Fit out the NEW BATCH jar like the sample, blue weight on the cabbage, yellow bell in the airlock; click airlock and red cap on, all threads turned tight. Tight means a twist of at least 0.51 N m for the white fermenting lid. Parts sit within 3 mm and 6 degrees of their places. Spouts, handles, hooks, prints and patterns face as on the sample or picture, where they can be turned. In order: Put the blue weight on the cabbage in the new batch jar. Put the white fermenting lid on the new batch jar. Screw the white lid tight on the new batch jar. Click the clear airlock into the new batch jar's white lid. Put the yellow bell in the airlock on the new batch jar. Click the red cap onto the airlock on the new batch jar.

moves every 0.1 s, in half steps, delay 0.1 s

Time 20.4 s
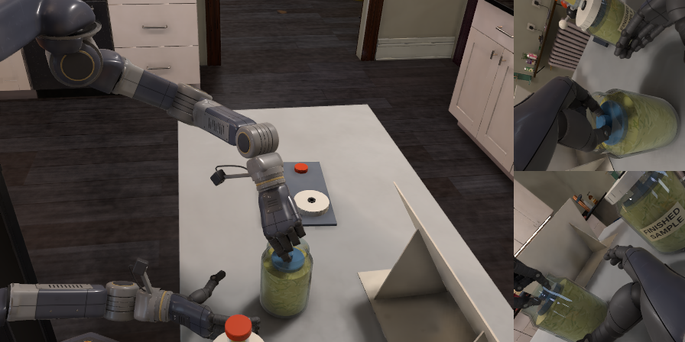C534 R494691418586503551551500414096t515476616i521618617m504618618r487619614l472615594e367672390 L517676436538592499499501600006t515466624i515437625m507455563r490457556l478458551e458639526

Li500498500
hold
hold
L496494499
L496486499
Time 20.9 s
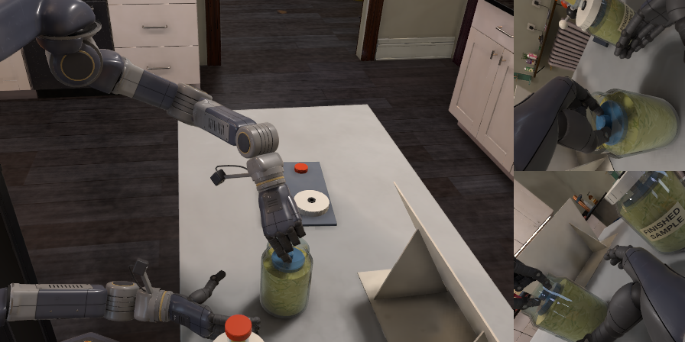C534 R494691418586503551551500414096t515476616i521618617m504618618r487619614l472615594e367672390 L517676436538592499499501600009t515468624i515434625m507455563r490457556l478458551e458639526

L498470498e511482504
L498450500t500502500i500501500m500500502r500501501l500501501e517472504
L498444500t500503500m500501506r500503503l501502503e517472503
L498452498m500503505r500502506l501502505
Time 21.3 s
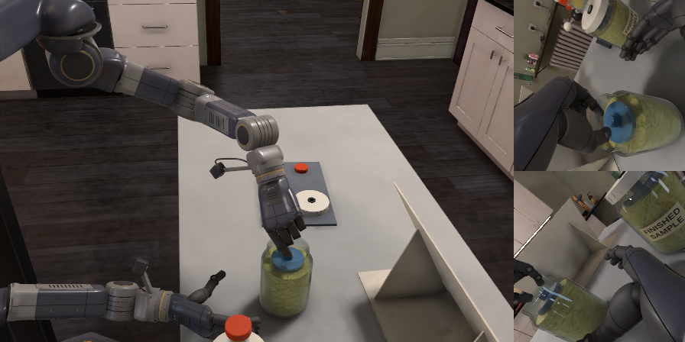C534 R494691418586503551551500414096t515476616i521618617m504618618r487619614l472615594e367672390 L517670436539592499499501600009t515469624i515434625m507455563r490458556l478459551e460636527

L498470498m500500505
L498486498m500499504r500500503
Lm500499504r500500502l500500502
Lm499500505r500500502
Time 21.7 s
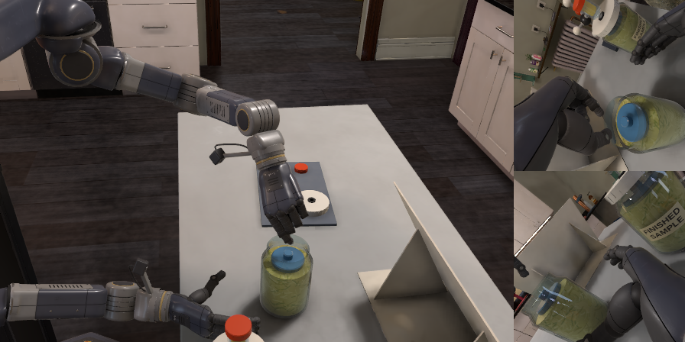C534 R494691418586503551551500414096t515476616i521618617m504618618r487619614l472615594e367672390 L517663436538592499499501600011t515471624i515435625m507456569r490460562l479461556e462633527

Lr500500502l500500502
Lt500503501i500496501
Lt500517502i499479500m500497511r500499505l501500502
Lt500540498i501459495m498473535r499494527l501501517
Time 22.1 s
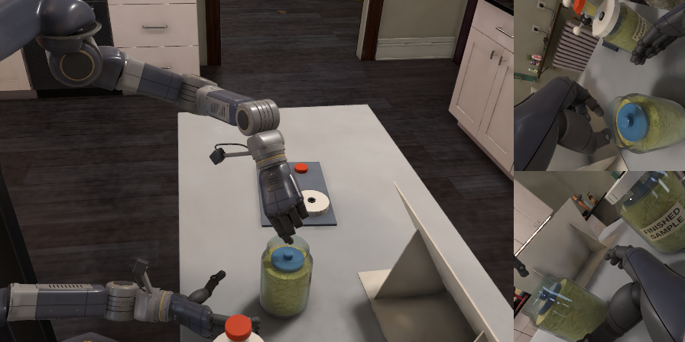C534 R494691418586503551551500414096t515476616i521618617m504618618r487619614l472615594e367672390 L517663436538592499499501600012t515472624i515434625m506457574r490460564l478461558e462633527

Lt500554487i503449486m497435539r495457549l497482540
Lt500545484i504460485m497421522r495421538l492440541
Lt499528484i505477488m500442501r496424515l488418511
Lt501511491i504488492m501474493r502449492l493436488
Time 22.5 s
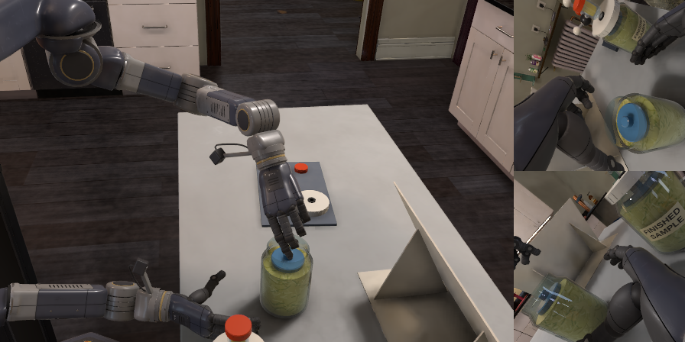C534 R494691418586503551551500414096t515476616i521618617m504618618r487619614l472615594e367672390 L517663436538592499499501600096t515524616i517382615m503399617r485422614l476443600e462633527

Lt501505495m501490495r503480491l499471483
Lr502490495l501491491
L499498504500496500500t500493506i500510508m500507507r501508507l503508507
L501494512500492500500t500488509i500513510m500511509r500511509
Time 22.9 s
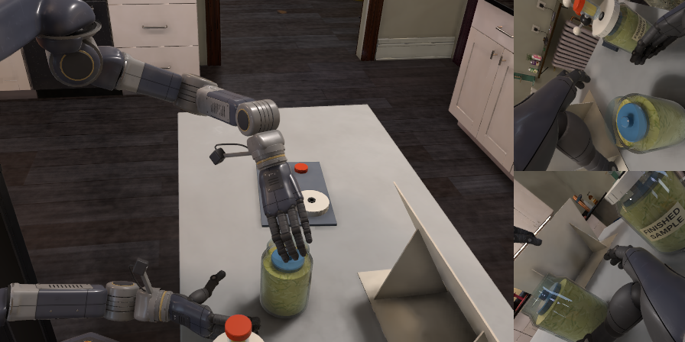C534 R494691418586503551551500414096t515476616i521618617m504618618r487619614l472615594e367672390 L517663436538592499499501600096t515536607i521370607m504371609r487371606l469379588e462633527

L506492527500484502500t500489509i500513510m500512510r500513510
L512490547499474506500t500491506i500508506m500508506r500505504
L514494558500466508500i500505503r500505503l500502502
L516498564500464508500t500496502i500504503m500504503r500504502l500502502e483500526
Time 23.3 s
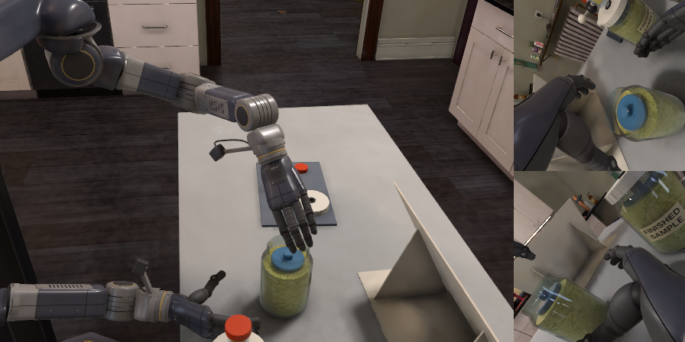C534 R494691418586503551551500414096t515476616i521618617m504618618r487619614l472615594e367672390 L519662442536593503487501599096t515524617i521384618m504383620r487383616l472388596e460633529

L518502566498462509500t500496501i500503501m500503501e481502527
L518506568497462507500t500496501i500507502m500505501e478506523
L516510566497462507500t500505497i500501500m500501500e478508521
L516512566497462507500t499500500
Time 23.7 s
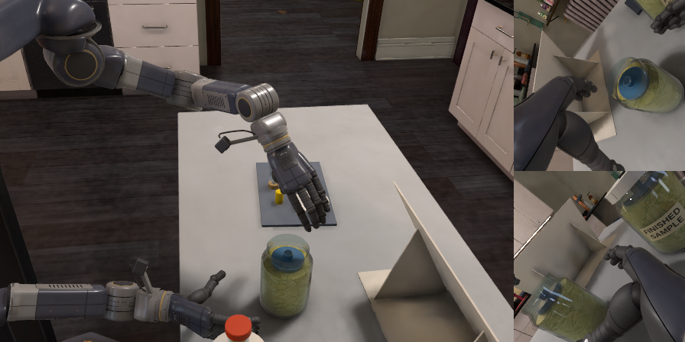C534 R494691418586503551551500414096t515476616i521618617m504618618r487619614l472615594e367672390 L523663457528595511459501591096t515518619i521390621m504388622r488387618l472390598e455634535

L518514566495464507500t500488504i500504502m500503501
L518516566495464507500t500474506i499512503m500507501
L518518566495462507500t501472505i499514504m500508501
L516520564495462507500t500510497i500493498m500496499
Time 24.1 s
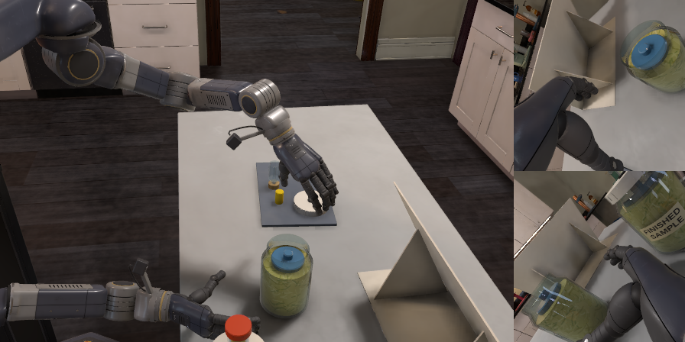C534 R494691418586503551551500414096t515476616i521618617m504618618r487619614l472615594e367672390 L527665470520597514438501579096t515513621i521392622m504390623r488387618l472390598e450637539

L516522564495462505500
L515524562495462503500e481510508
L515528560495462503500
L515530560493464504500
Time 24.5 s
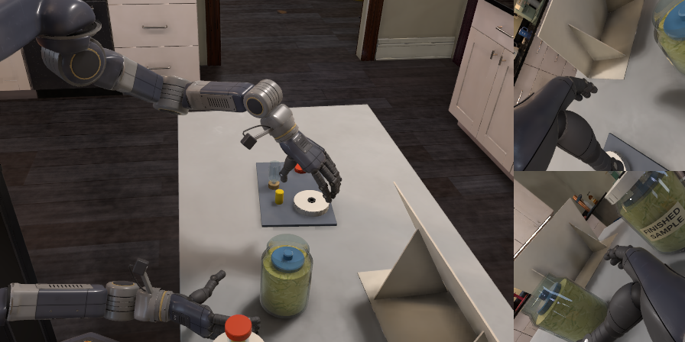C534 R494691418586503551551500414096t515476616i521618617m504618618r487619614l472615594e367672390 L531671486510598514416501554096t515516620i521389621m504388622r488387618l472390598e445640540

L515532560493464504500
L515534560493462504500
L514538556492462502500
L514540554492462502500
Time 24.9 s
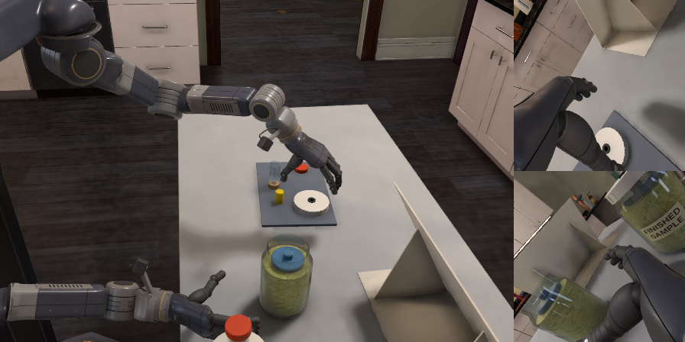C534 R494691418586503551551500414096t515476616i521618617m504618618r487619614l472615594e367672390 L534679499503599510404500528096t515518619i521388621m504388622r488387618l472390598e441644540

L511542553492462502500e492512493
L511544551494464499500
L510544547494466499500
L509542541494468499500
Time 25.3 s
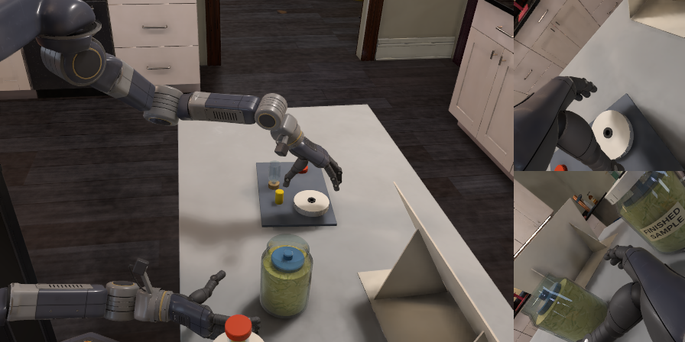C534 R494691418586503551551500414096t515476616i521618617m504618618r487619614l472615594e367672390 L537689511500600504400500500096t515518619i521388621m504388622r488387618l472390598e439647538

L506532529496476499500
L501518516498486498500
L499506506
L498500502500498500500
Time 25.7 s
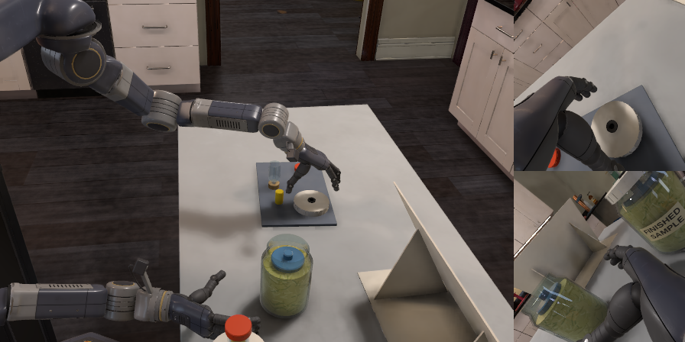C534 R494691418586503551551500414096t515476616i521618617m504618618r487619614l472615594e367672390 L539696518500600500402500482096t515518619i521388621m504388622r488387618l472390598e438650536

hold
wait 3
L497496497
hold
hold
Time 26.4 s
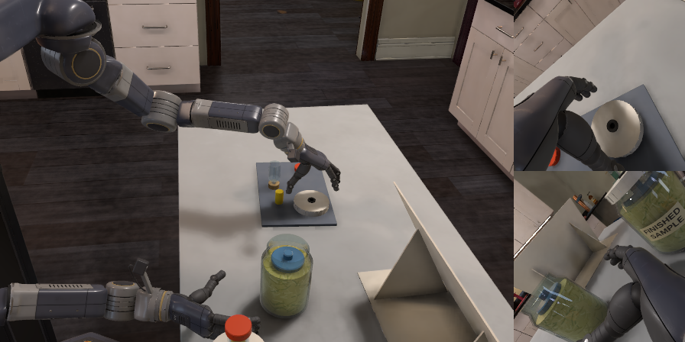C534 R494691418586503551551500414096t515476616i521618617m504618618r487619614l472615594e367672390 L539696518500600500402500481096t515518619i521388621m504388622r488387618l472390598e438650536

hold
L498508498
L498518498
L498532498
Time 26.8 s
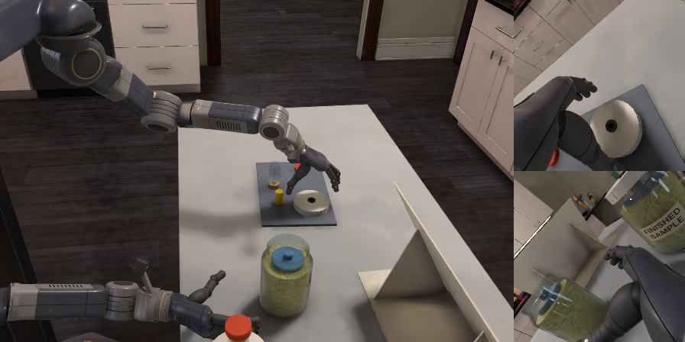C534 R494691418586503551551500414096t515476616i521618617m504618618r487619614l472615594e367672390 L539698518500600500402500481096t515518619i521388621m504388622r488387618l472390598e438650536

L500540498t500497502i500506503m500503502r500503502l500504503
L500538498t500496503i500507504m500504503r500504503e501504494
L498528498i500507504m500505503r500504503l500505503e502502498
L498514498t500495502i500506502m500505502r500505502l500506503
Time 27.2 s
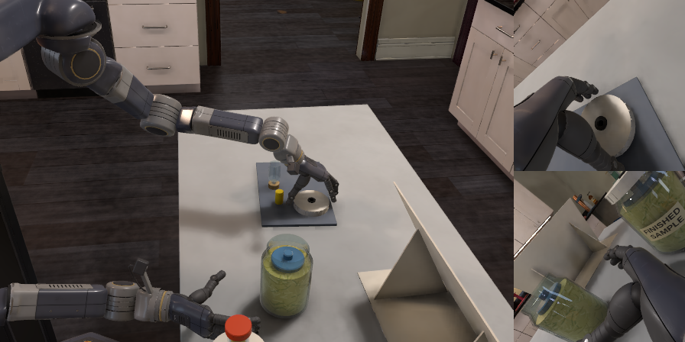C534 R494691418586503551551500414096t515476616i521618617m504618618r487619614l472615594e367672390 L540706518499600500402500481096t515516622i521393624m504391624r488390620l472393601e438652534

L498506498t500493502i500504501m500506501r500506501l500504502
Li500506501m500505500r500506500l500500501
Lt500498501i500506500m500505500r500505500
Lt500504499i500501500m500505500r500505500
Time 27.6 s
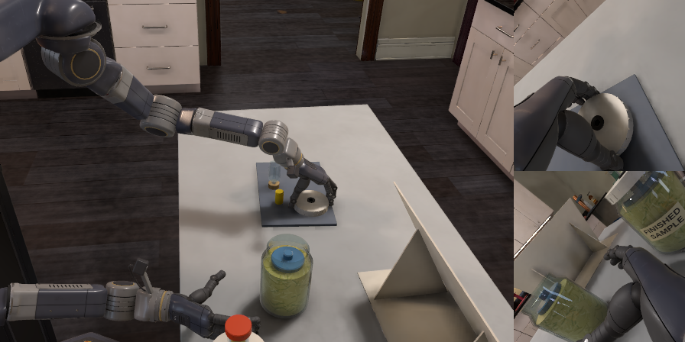C534 R494691418586503551551500414096t515476616i521618617m504618618r487619614l472615594e367672390 L540707518500600500402500481096t515510624i521400625m504397625r488397621l471397603e438652534

Lm500505500r500506500l501504502
Lm500505500r500505500l500504502
Lm500505500r500505500l500505502
Lt500499500i500501500m500501500l500504502
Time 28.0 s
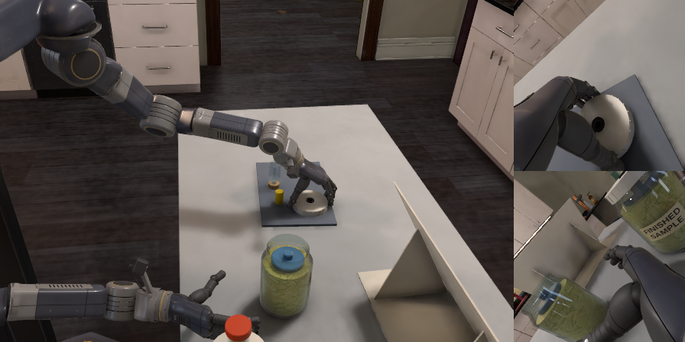C534 R494691418586503551551500414096t515476616i521618617m504618618r487619614l472615594e367672390 L540707518500600500402500481096t515514622i521400625m504402625r488404621l473403606e438652534

Lt500481505i500510502m500504501
Lt501462505i500519502m500508500r500501500
Lt501450501i499525501m500514499
Li499525501m500516499r500507501
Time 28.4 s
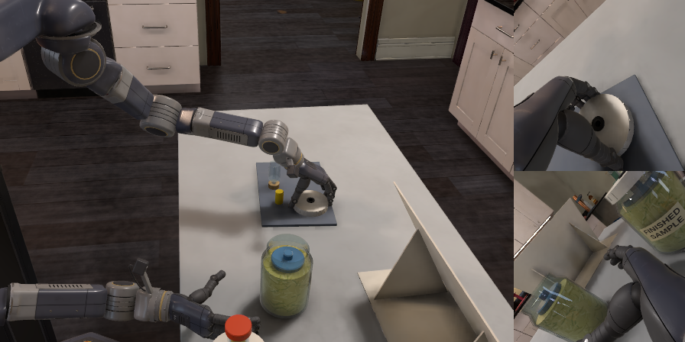C534 R494691418586503551551500414096t515476616i521618617m504618618r487619614l472615594e367672390 L540707518500600500402500481092t515509624i521403626m504402626r488406621l473406607e438652534

Lt501453500i499528500m501519499r500508501l500501501
L498498500m501520499
L498490498
L496476499500496498500
L497450495500486498500
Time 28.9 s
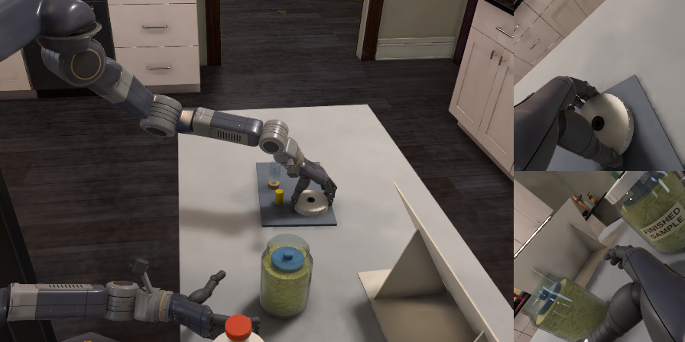C534 R494691418586503551551500414096t515476616i521618617m504618618r487619614l472615594e367672390 L540707518499600500402499481090t516507625i521403626m504402625r487407622l473407608e438652534

L496426489500478500500
L493412479502470500500e526482499
L491408467502464500500t499453500e536478494
L488410453500462500500e544478485
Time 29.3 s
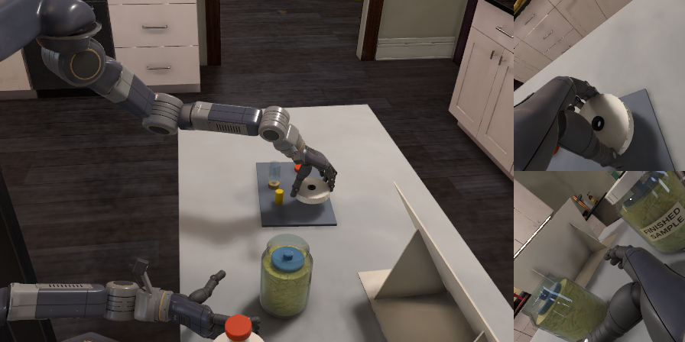C534 R494691418586503551551500414096t515476616i521618617m504618618r487619614l472615594e367672390 L539693515500600500406500466090t516507624i521403626m504402625r487407622l473407608e440650534

L484416442500462500500e552476475
L482424432500462502500
L480434425500462502500
L478444415500462500500
